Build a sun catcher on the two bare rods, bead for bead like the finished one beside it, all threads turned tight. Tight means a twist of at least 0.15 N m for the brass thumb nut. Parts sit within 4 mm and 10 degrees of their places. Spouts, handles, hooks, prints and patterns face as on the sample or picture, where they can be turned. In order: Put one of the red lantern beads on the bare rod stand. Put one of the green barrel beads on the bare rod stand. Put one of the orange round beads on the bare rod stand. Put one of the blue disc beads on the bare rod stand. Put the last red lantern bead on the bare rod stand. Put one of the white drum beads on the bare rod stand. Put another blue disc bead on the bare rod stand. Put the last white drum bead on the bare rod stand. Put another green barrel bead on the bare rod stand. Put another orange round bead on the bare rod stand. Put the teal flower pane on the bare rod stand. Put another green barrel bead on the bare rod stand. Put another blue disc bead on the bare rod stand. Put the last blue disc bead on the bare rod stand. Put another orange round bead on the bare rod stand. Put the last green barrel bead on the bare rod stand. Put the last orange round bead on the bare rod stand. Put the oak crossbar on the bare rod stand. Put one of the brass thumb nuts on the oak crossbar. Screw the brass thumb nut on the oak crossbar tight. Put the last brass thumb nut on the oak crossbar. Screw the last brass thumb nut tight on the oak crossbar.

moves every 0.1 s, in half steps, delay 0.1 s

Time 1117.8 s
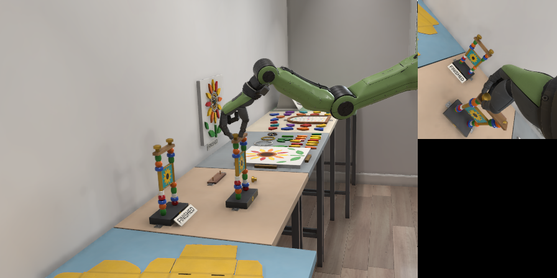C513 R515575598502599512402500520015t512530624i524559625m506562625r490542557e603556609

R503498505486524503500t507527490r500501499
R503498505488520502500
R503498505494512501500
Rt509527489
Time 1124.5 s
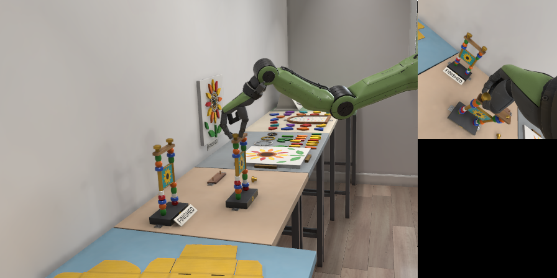C513 R515575599501600503406500533014t510531624i525559625m506561625r490542556e603556610

Rt512528489m499486494
hold
hold
R501498502495512503500t513529488
R502498503487522505500
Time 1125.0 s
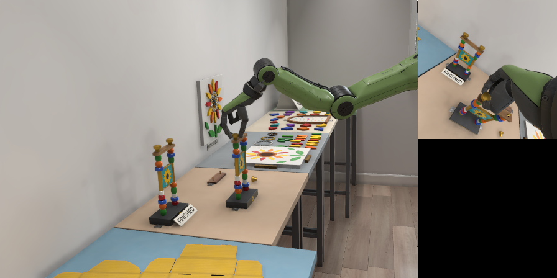C513 R515575599500600501407500537014t511531624i525559625m506561625r490543556e603556610

R502498503483528507500
R502500503484530509500
R504500503484530512500
R504500503484530512500t515529488i496486495
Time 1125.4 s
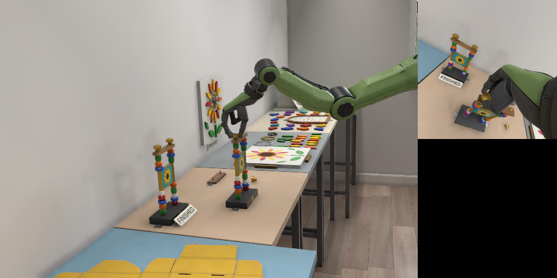C513 R515575599495599491415500552014t510531624i525559625m505561625r490543556e604558611

R504500503485528511500
R503500501485526511500i496485494
R503500501486524512500
R503500501488520511500t517528488i496484493
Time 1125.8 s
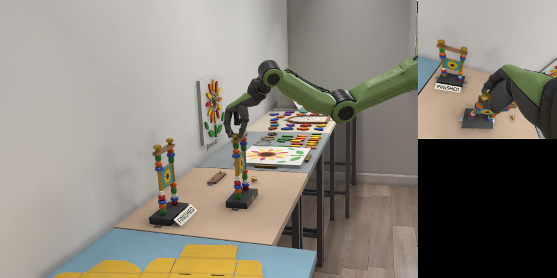C513 R516575599483597482427500568014t510532623i525560625m505561625r490543556e605561614

R502500499492512507500
hold
hold
R503500501t501525490
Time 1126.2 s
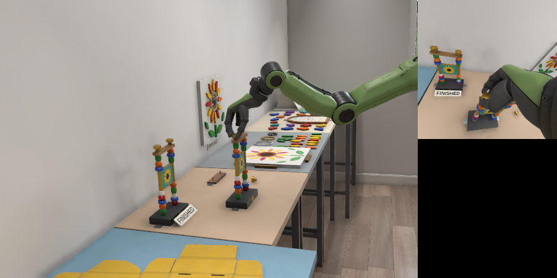C513 R515575599480596480430500572006t528538622i524558625m505561624r490543556e605562614

Rt493511496i498489496m500489495
R509498495t492500501i499495498m500496498r500500502
R509496495t491485505i500506500m501505500r500499505
Rt490473507i500512501m501512501r500499507
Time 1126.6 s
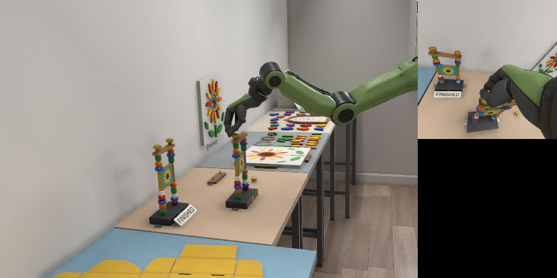C513 R514575600479596480431500572000t529550617i524557624m505558624r490542557e605562614

Rt489471507i501512501m501512501
Rt487472505i500508501m501509501r500499505
Rt490487501m500503500r500499504
Rt496499500
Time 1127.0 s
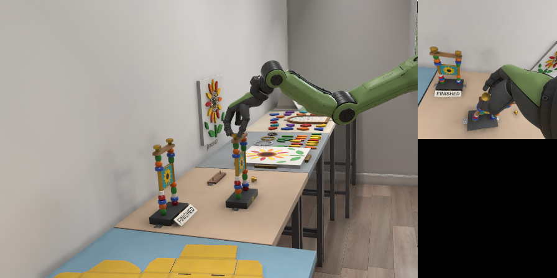C513 R516574599480596480431500572038t515518624i524570625m506571625r490541565e605562614

Rt500505500m500499500
hold
R502500499502498499500
R499502498508488493500
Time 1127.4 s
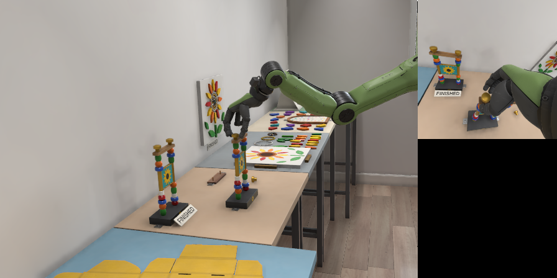C513 R516574599480596480431500572033t515523624i524570625m506571625r490540566e605562614

R496502497514478488500
R496500497517472486500
R496498497517468486500
R498498497518466487500
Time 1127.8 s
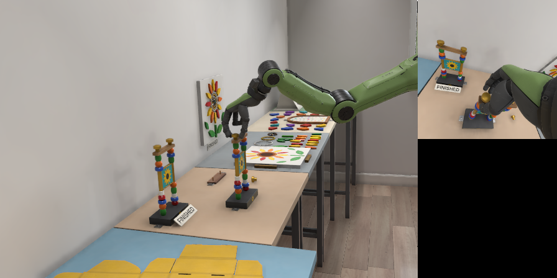C513 R515575599490599487420500560032t515523624i524570625m506571625r490540566e604559612

R498498497519466489500
R498500497520466491500
R498500497520466491500
R498500497518466492500
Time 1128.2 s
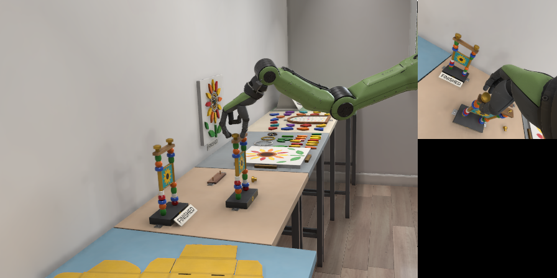C513 R515575599501600501407500536032t515523624i524570625m506571625r490540566e603556610

R500498496519466494500
R500498496520466495500
R502500495521466497500
R500502496521468497500
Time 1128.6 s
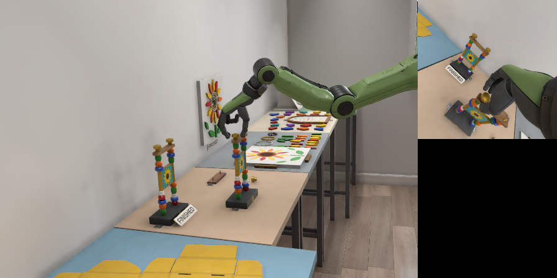C513 R515575599503599514401500516032t515523624i524570625m506571625r490540566e603556609

R500502496520470498500
R500500496518474499500
R503500496516478500500
R502500499510486501500
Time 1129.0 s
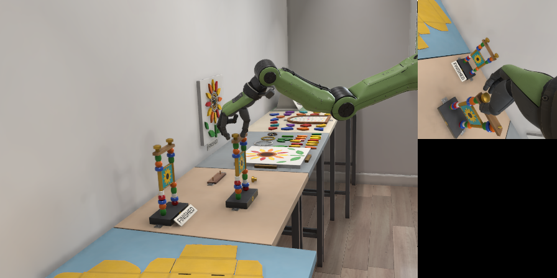C513 R515575599499596529400501493032t515523624i524570625m506571625r490540566e603558608

hold
hold
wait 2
Rt500504500i500496500m500497500
Rt500505500i500495500m500496500
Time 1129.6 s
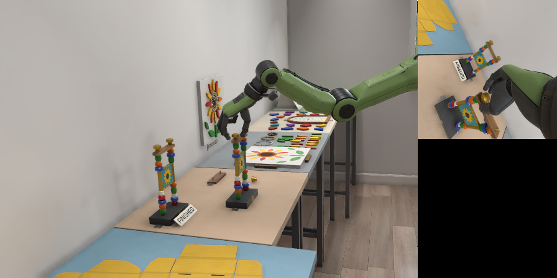C513 R515575599497595531400500491032t515523624i524570625m506570625r490540566e603558609

Ri500495500m500496500
Rt500504500i500495500m500496500
Rt500504500i500495500m500496500
Rt500499500i500495500m500496500
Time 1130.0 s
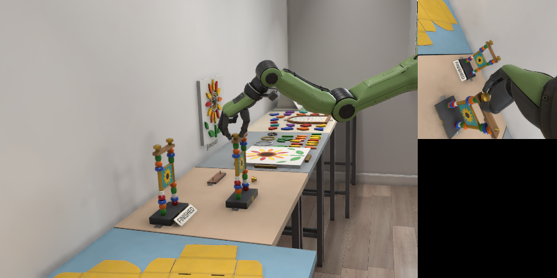C513 R515575599497595531400500491022t515528625i524563625m506565625r490540566e603558609

Ri500499500m500496501
Rm500496500
Rt500502500i500498500m500499500
Rt501513497i499492498m500496497r500500499
Rt502523493i498488496m499491495r500500497
Rt503526491i497486495m499488495
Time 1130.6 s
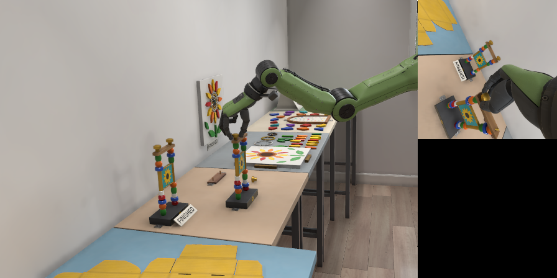C513 R515575599498595531400500491016t515529624i524561626m506561625r490541564e603558609

R502498499498502501500m499489495r500500497
R500498500493510499500t502521493i498488496m500491496r500500497
R499496503486520499500r500500497
R500496504482526501500r500500497
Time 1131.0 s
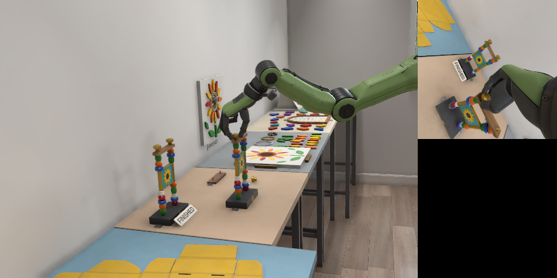C513 R515575599500597524400500501016t514529624i524560626m506561625r490541561e603557608

R502496503482528501500r500500497
R502496503482526501500t504522493m499490496
R502496503483526503500t505525491i497487495m499488495r500501497
R502496503484528504500t507528489i497486494m499487494
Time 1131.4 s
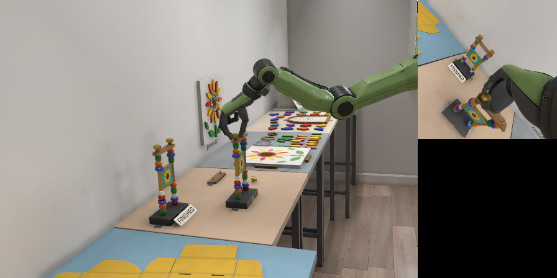C513 R515575599502599512402500519015t511530624i524559625m506561625r490541557e603556609

R503496505484528504500t508529489i497485494
R503496505486524503500t509529489m500486494r500501499
R504496503489520504500t510529489
R504496503492512502500
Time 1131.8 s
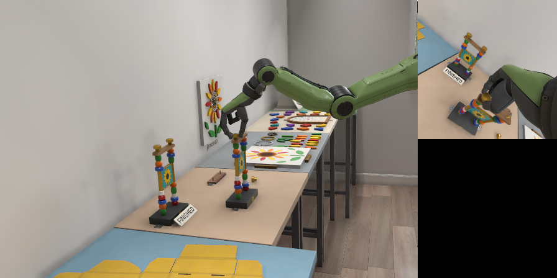C513 R515575599501600503406500533015t510530624i525558625m507561625r490542556e603556610

Rt512529489r499501500
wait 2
Rt513529488
R503496501498502501500
R503496501493512504500t514529488
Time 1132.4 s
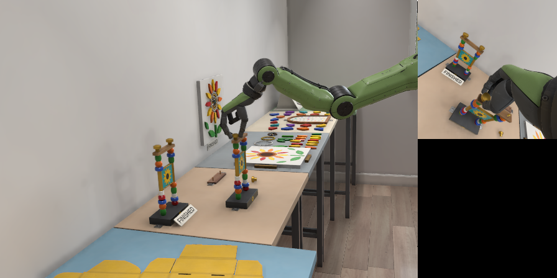C513 R515575599501600501407500536014t510530624i525559625m507561625r489543556e603556610

R504496503487522505500
R504498503485528506500
R505498502484528509500t515529488i496485494
R505498502485528511500
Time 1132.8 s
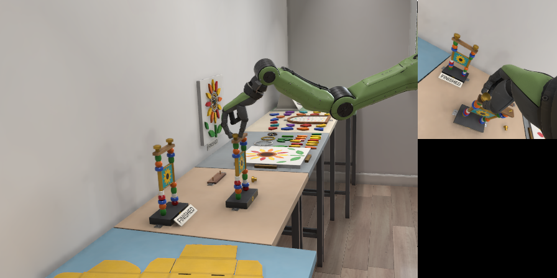C513 R515575599495599491415500552015t512531624i525559625m507562625r489543556e603557611

R505498502485528511500
R505498502484528512500t515528488i496484493m498484493
R505500502485528511500
R506500503485524511500
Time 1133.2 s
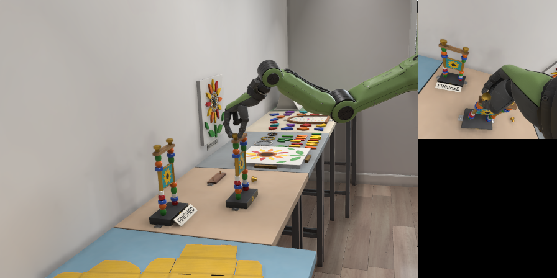C513 R515575599485598483424500565013t519532624i524559625m505562625r489543556e605560613

R507500505489520509500t506526489
R511500503493512504500t491514494i498488495m501487494
Rt491509497i498488495m500487494
Ri498487495
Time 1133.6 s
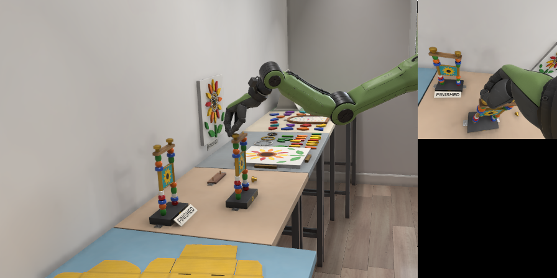C513 R514575600479596480431500572000t528550617i523556624m506558624r489543556e605562614

Ri498486495
Rt495508497i498486495m500487494
Rt494500500i499493497m500493496r501499502
R511498496t491484505i500506500m501505500r501499505
Rt489473507i501514501m501513501r501498509
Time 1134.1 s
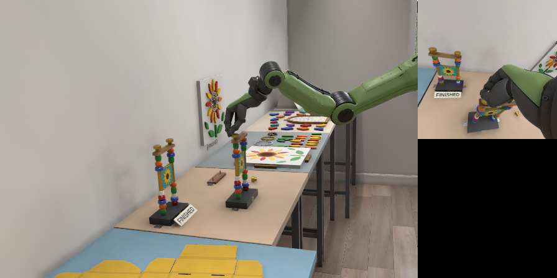C513 R515574599479596480431500572000t528548618i524559625m505561624r490542559e605561614

R510496497t488470507i501514500m501513501r500498507
R508492498t486468506i500510500r500499505
R500478500502496499500t491484501i499504500
R498456501500494500500t497498500
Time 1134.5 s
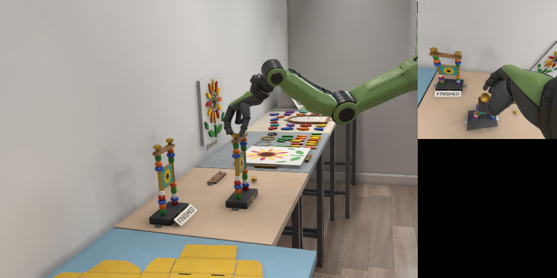C513 R516572599480596480430500572040t514517625i524572625m506572625r490540566e605561614

R500446500500494500500t501505500
R502456499t502505500m500499500
hold
R500518500500502500500
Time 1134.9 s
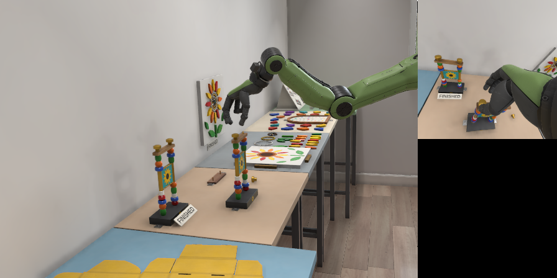C513 R516563599480596479429500570036t515521625i524572626m506572625r490541566e603556613

R500544500500504500500
R500538500
hold
R502500499500500500500
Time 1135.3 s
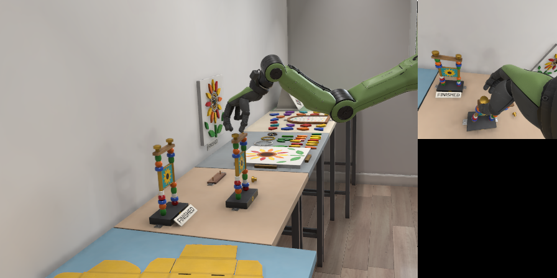C513 R516570599480596480430500571035t515521625i524572626m506572625r490541566e604560614

R502500499
hold
hold
R500502500
hold
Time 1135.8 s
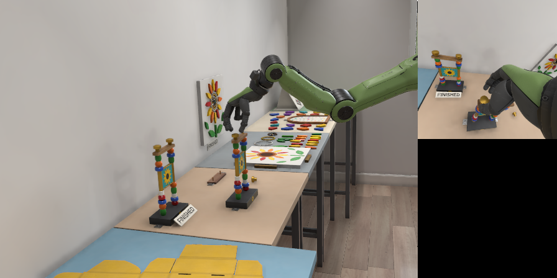C513 R516570599480596480430500571035t515521625i524572626m506572625r490541566e604560614

hold
R500500500
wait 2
Rt500499500i500501500
Rt500492501i499510502m500492496
Rt500480501i496522501m499476477
Rt500472499i495528498m499475462
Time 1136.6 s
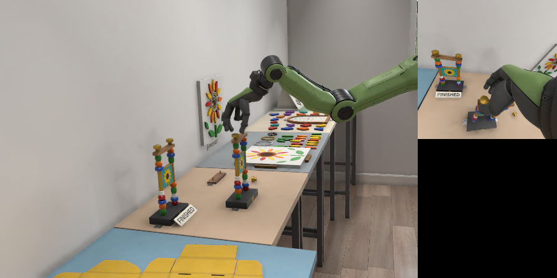C513 R516570599480596480430500571044t515513626i522583627m506560618r490541566e604560614

Rt500475497i494522496m500485462
Ri495512497m501495477
Rm501497490
Rm501499494
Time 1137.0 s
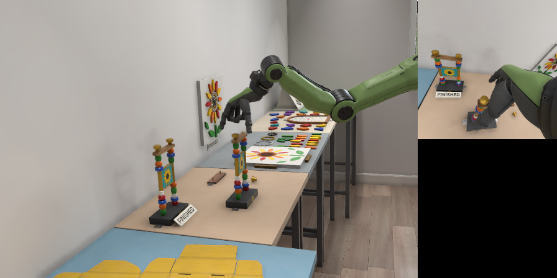C513 R516570599480596480430500571071t515488623i515606624m506543578r490541566e604560614

Rm500500495
hold
hold
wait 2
R503498501506494503500t500510502i500489502
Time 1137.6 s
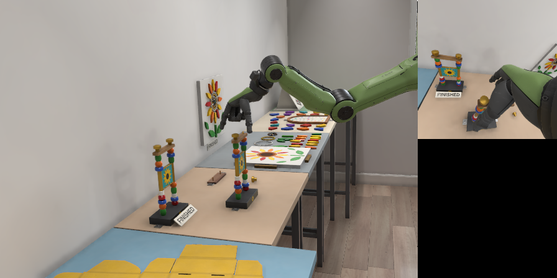C513 R516570599480596480430500571071t515488623i515605624m506544574r490541566e604560614

R503496501510486506500t500517502i500483502
R504494500517478509500t500516501i500485501
R503492498522474511500t500511500i500489500
R505494497525472511500t500511500i500489500
